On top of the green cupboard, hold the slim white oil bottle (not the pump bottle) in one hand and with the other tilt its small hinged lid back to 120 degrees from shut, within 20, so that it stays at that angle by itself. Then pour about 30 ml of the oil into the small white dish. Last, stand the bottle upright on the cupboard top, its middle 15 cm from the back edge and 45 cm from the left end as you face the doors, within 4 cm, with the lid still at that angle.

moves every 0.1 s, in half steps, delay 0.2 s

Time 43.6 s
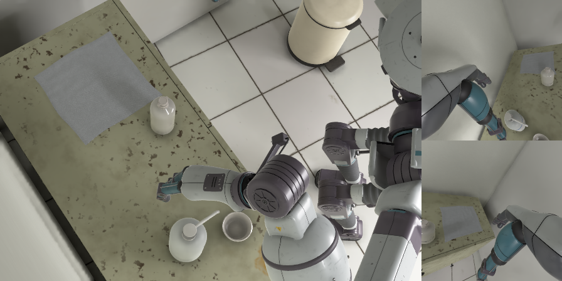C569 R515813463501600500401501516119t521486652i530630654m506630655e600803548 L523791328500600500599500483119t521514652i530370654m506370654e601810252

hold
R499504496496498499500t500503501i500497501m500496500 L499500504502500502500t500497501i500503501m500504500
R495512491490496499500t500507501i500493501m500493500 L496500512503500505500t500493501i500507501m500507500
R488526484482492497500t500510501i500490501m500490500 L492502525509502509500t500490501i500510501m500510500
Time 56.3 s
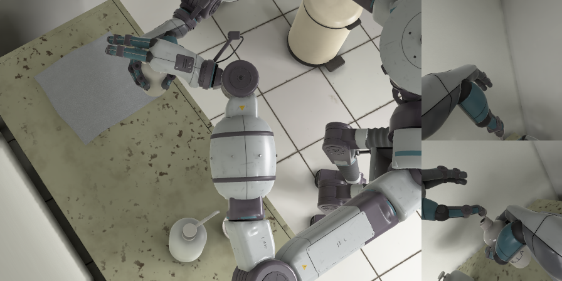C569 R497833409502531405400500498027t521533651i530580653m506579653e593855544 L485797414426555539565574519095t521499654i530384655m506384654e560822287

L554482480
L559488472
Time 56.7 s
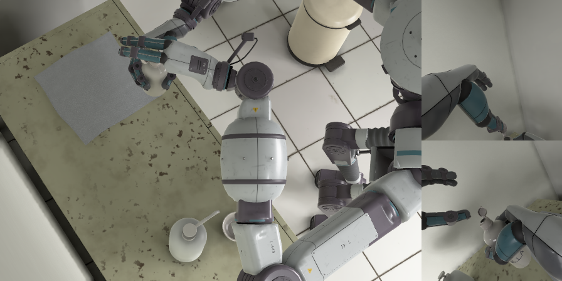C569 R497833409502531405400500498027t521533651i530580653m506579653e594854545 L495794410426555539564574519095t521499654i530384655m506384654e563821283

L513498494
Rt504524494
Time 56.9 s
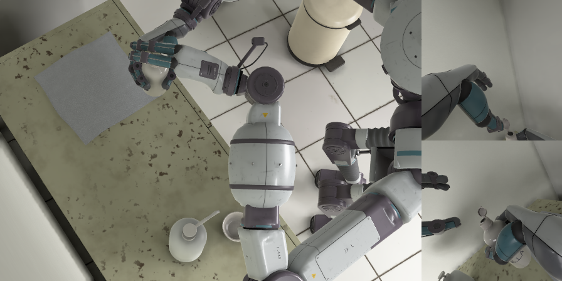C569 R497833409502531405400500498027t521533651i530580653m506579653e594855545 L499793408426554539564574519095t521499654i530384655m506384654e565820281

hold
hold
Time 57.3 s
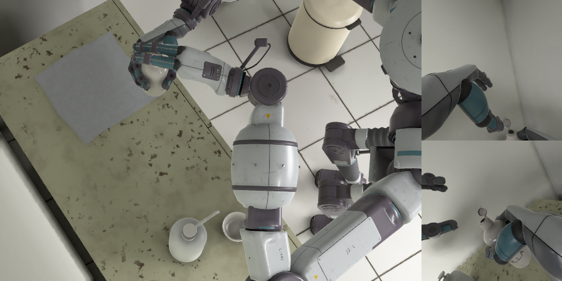C569 R497833409502531405400500498027t521532651i530580653m506579653e593855544 L499793408426555539564574519095t521499654i530384655m506384654e565819281

R546520450518506503500 L516452430t500510500i500491500m500490500e548486446
R561526432524506504500 L518442416t500510499i500490499m500489500e561486440
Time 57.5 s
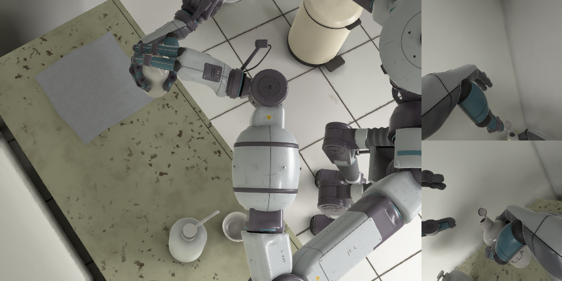C569 R499834407501534406400500499027t521533651i530580653m506579653e593854544 L500790404426555539564574519101t521503654i530381655m506381654e568819277

R570530421526508504500 L519438410t500507498i500493498m500492500e566488439
R570534421528508502500 L519438410i500497499e568492439
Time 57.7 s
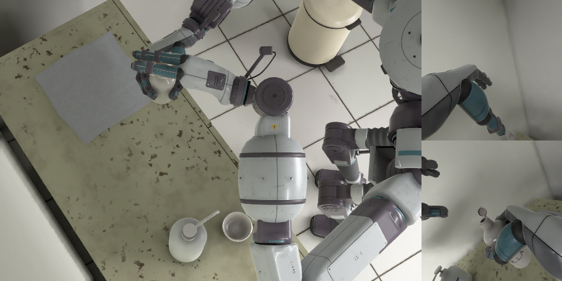C569 R505837400498541409400499501027t521533651i530580653m506579653e591854542 L501784395426555539564574519116t521510653i530373655m506374655e574817271

R570532421528508502500 L517438412e566490447
R571534419528506504500 L517438412e564496451
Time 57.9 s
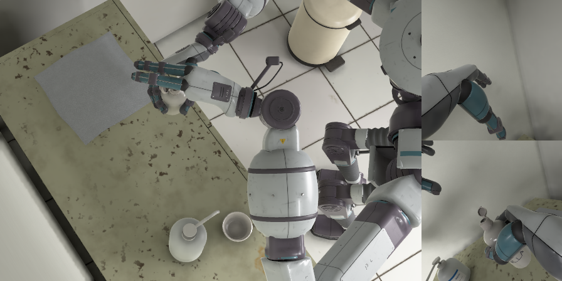C569 R512842392495549413400497504027t522533651i530580653m506579653e587853538 L503778386426555539564574519119t521513652i530374655m506370655e581816265

R571536419528506504500 L517440412e564500453
R568536421528508502500 L517438412e561500458
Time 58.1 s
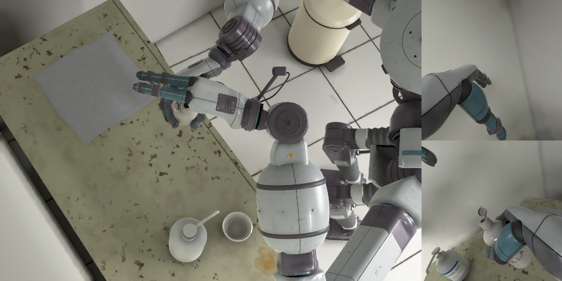C569 R520845384492557418400495507027t522533651i530580653m506579653e582852533 L505772376426555539564574519119t521513652i530372654m506370655e588816260

R568534421528508502500 L517440416t501501500e556500464
R568534421530506502500 L518446422e549500471
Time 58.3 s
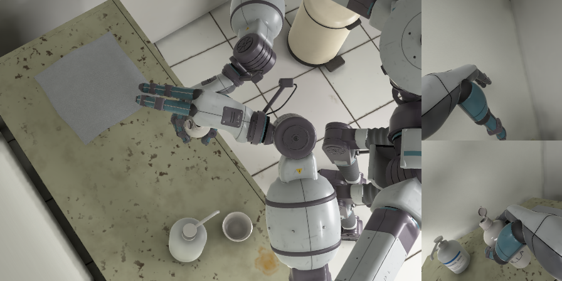C569 R527850376489564424401494509027t522533651i530580653m506579653e576850525 L506765367426555539564574519119t521513652i530372654m506370655e594816255

R568536423532506503500 L515460442t500501500
R563534426534506503500e443452382 L508476463t499500500
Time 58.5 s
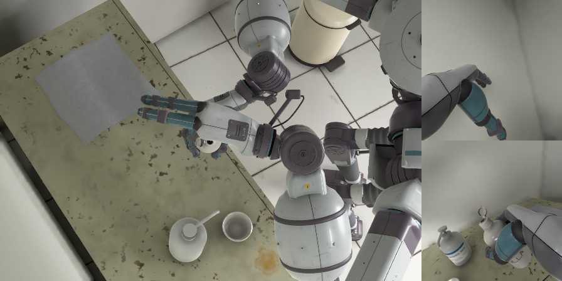C569 R534854368486571431401492511027t522533651i530580653m506579653e570847515 L508759359426555539565574519119t522514652i530372654m506370655e599816252

R559538432536506501500e448450375 L500490484
R554536437538506502500e456444372
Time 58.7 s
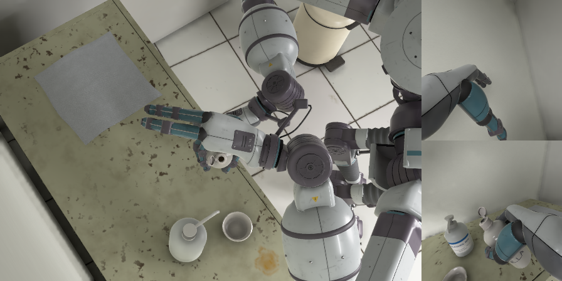C569 R540858361484578440401489512027t522533651i530580653m506579653e564843503 L509756354426555539565574519119t522514652i530372654m506370655e602816251

R546534446538504502500e469442380
R537532457540504502500e478444392
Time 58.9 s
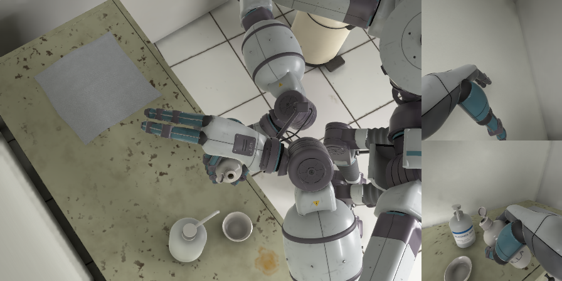C569 R546862355482585450402487513027t522532651i530580653m506579653e560838490 L509756354426555539565574519119t521514652i530372654m506370655e602816251

R522528475540502500500e487440409
R508524489540500500500e494426430
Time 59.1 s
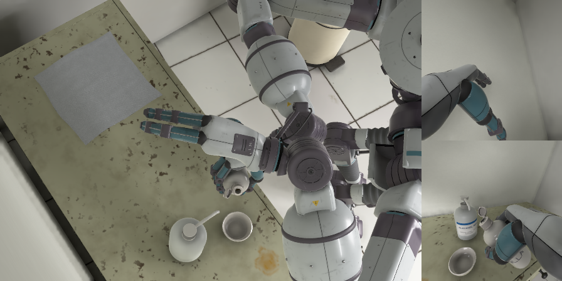C569 R550866351480590462402484512027t522532651i530580653m506579653e557833479 L509756354426555539564574519119t521514652i530372654m506370655e602816251

R498520498538500500500e500412443
R500516500536500499500t502526493i500482495m500493497e504426444
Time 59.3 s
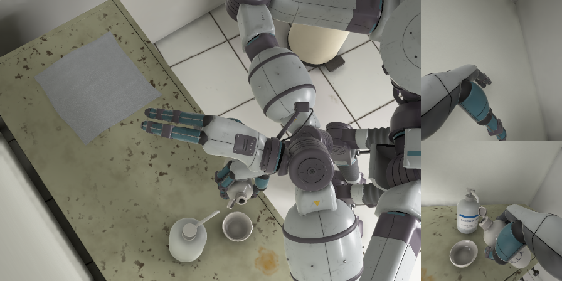C569 R551869350480595475402482510027t522532651i530580653m506579653e556826472 L509756354426555539564574519119t521514652i530372654m506370655e602816251

R502510500528500500500e502460460
R502506498518500501500e500484472
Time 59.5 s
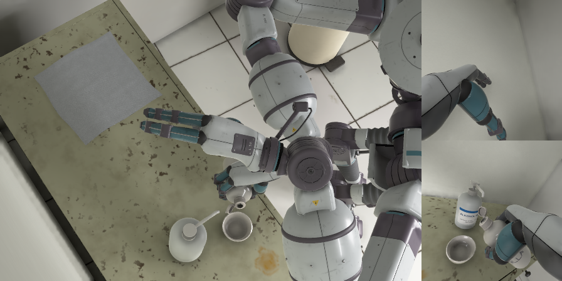C569 R551872351480597488402481508027t522533651i530580653m506579653e557818466 L509756354426555539565574519119t521514652i530372654m506370655e602816251

L500502502
R498498500
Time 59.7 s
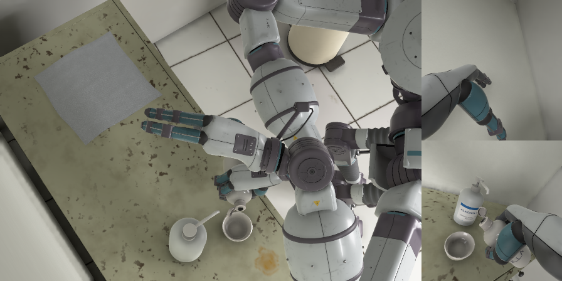C569 R551873351480598494402480507027t521533651i531580653m506580653e557817463 L509756354426555539564574519119t521514652i530372654m506370655e602816251

L502498500
hold
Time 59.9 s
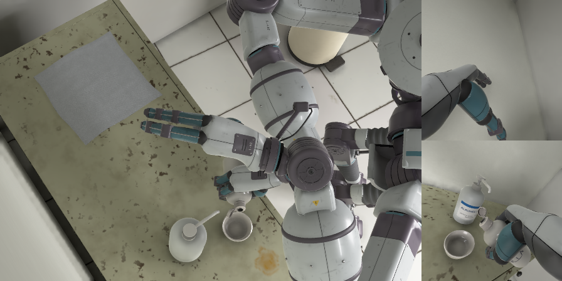C569 R551873351480598495402480506027t521533651i531580653m506580653e557816462 L509756354426555539565574519119t521514652i530372654m506370655e601816251

hold
hold
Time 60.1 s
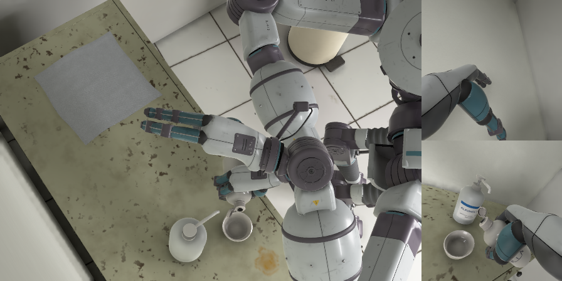C569 R551873351480598495402480506027t521533651i531580653m506580653e557816462 L509756354426555539564574519119t521514652i530372654m506370655e601816251

hold
hold
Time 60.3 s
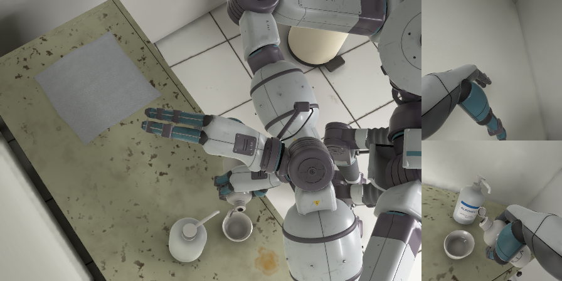C569 R551873351480598495402480506027t521533651i531580653m506580653e557816462 L509756354426555539564574519119t521514652i530372654m506370655e601816251

hold
hold
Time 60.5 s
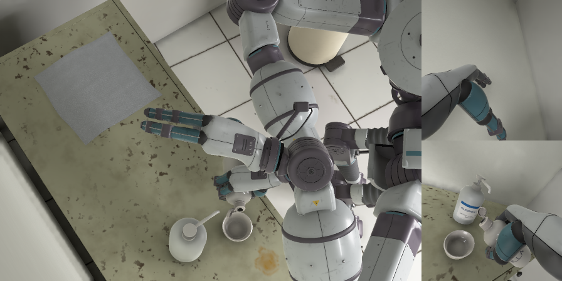C569 R551873351480598495402480506027t521533651i531580653m506580653e557816462 L509756354426555539564574519119t521514652i530372654m506370655e601816251

hold
hold
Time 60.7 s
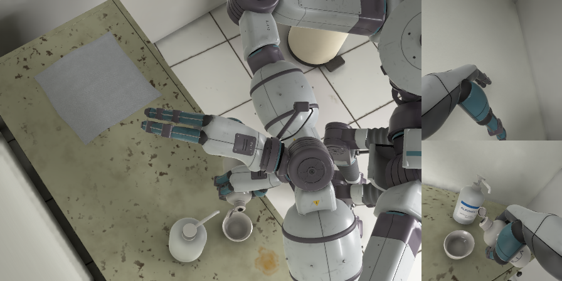C569 R551873351480598495402480506027t521533651i531580653m506580653e557816462 L509756354426555539564574519119t521514652i530372654m506370655e601816251

hold
hold
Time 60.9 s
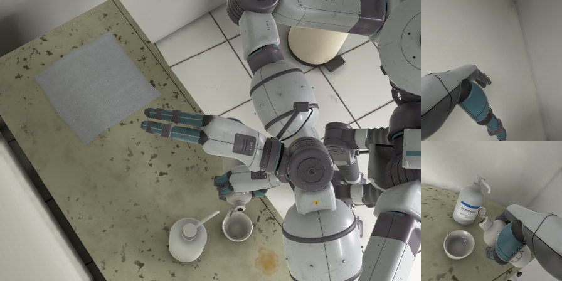C569 R551873351480598495402480506027t521533651i531580653m506580653e557816462 L509756354426555539564574519119t521514652i530372654m506370655e601816251

hold
hold
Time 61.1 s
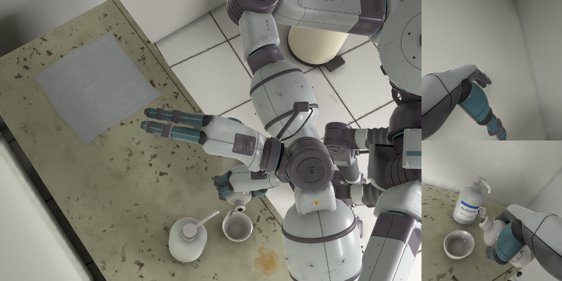C569 R551873351480598495402480506027t521533651i531580653m506580653e557816462 L509756354426555539564574519119t521514652i530372654m506370655e601816251

hold
R506522501508500499500e500500486
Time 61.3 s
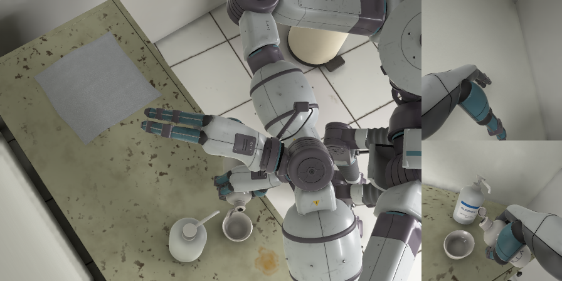C569 R551873351480598495402480506027t521533651i531580653m506580653e557816462 L509756354426555539564574519119t521514652i530372654m506370655e601816251

R510544499514500498500e500502472
R508540499518500499500
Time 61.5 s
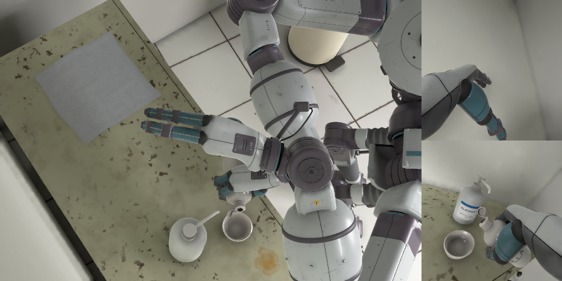C569 R551874351480598497402480506027t521533651i531580653m506580653e557816461 L509756354426555539564574519119t521514652i530372654m506370655e602816251

R502520502516500500500 L500502498
R500504502510500499500
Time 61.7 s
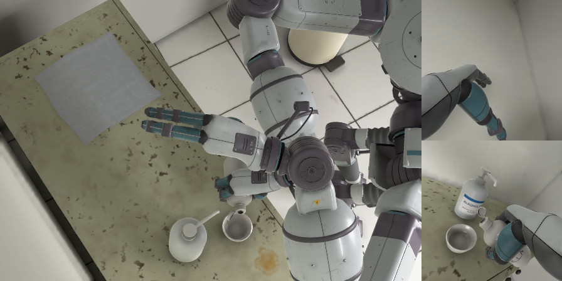C569 R552880351481598503402481505027t521533651i531580653m506580653e557817458 L509756354426555539564574519119t521514652i530372654m506370655e602816251

hold
hold
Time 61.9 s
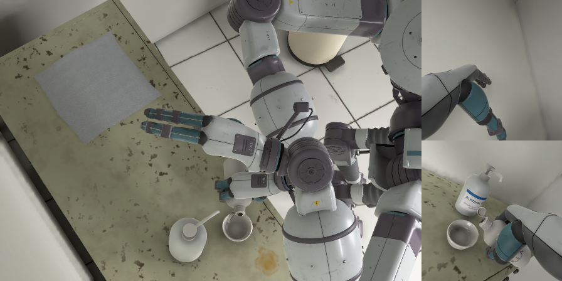C569 R552880351481598507402480504027t521533651i531580653m506580653e557816456 L509756354426555539564574519119t521514652i530372654m506370655e602816251

hold
hold
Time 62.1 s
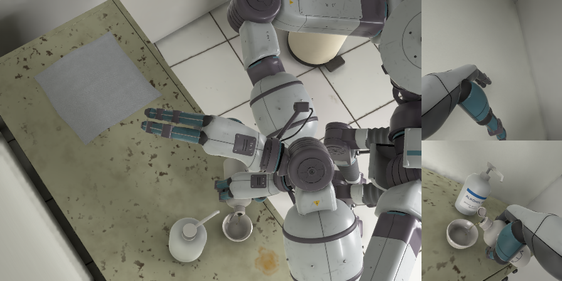C569 R552880352481598507402480504027t521533651i531580653m506580653e557816456 L509756354426555539564574519119t521514652i530372654m506370655e602816251

hold
hold
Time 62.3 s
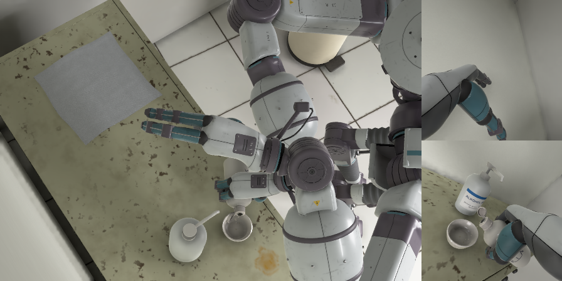C569 R552880351481598507402481504027t521533651i531580653m506580653e557816456 L509756354426555539564574519119t521514652i530372654m506370655e602816251

hold
hold
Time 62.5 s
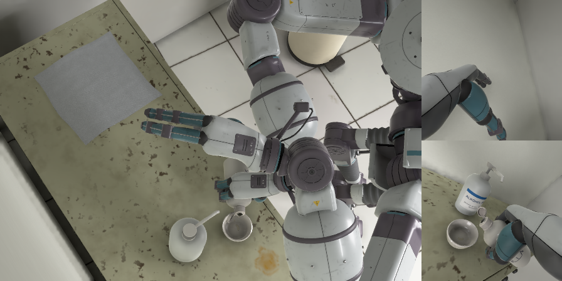C569 R552880351481598507402481504027t521533651i531580653m506580653e557816456 L509756354426555539564574519119t521514652i530372654m506370655e602816251

hold
R502498500502498502500
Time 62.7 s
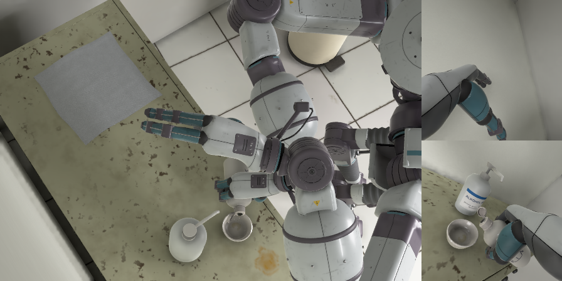C569 R552880351481598507402481504027t521533651i531580653m506580653e557816456 L509756354426555539564574519119t521514652i530372654m506370655e602816251

R502496500504498503500
hold
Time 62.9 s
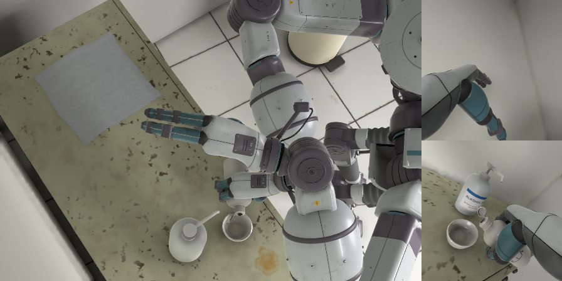C569 R552880352480598507402480504027t521533651i531580653m506580653e557816456 L509756354426555539564574519119t521514652i530372654m506370655e602816251

L500500500
hold
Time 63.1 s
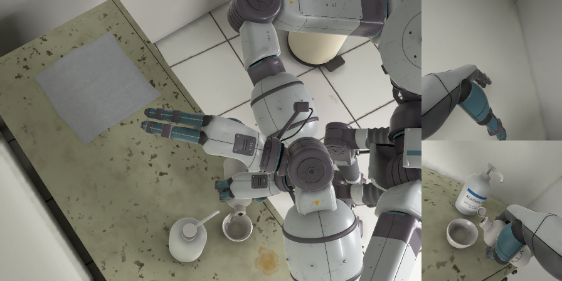C569 R552880352480598508402479503027t521533651i531580653m506580653e557815456 L509756354426555539564574519119t521514652i530372654m506370655e602816251

hold
hold
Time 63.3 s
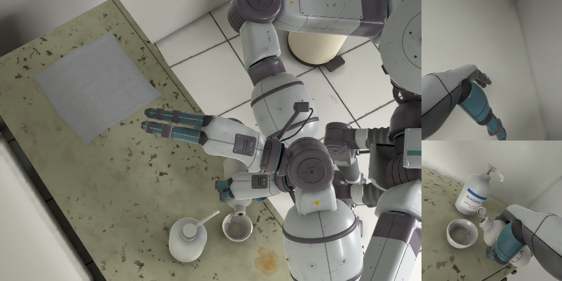C569 R552880352480598508402479503027t521533651i531580653m506580653e557815456 L509756354426555539564574519119t521514652i530372654m506370655e602816251

hold
hold
